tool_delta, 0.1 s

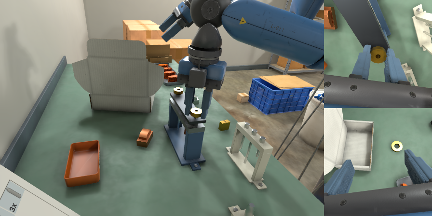R 14 132 839, -72 69 4, -11 -17 98, 94. L 91 246 432, 0 100 0, 92 0 -39, 28. Base. Camera 399, 2 49 87, 100 -3 0

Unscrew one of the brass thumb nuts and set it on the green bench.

R500500500 L500500498500500446494
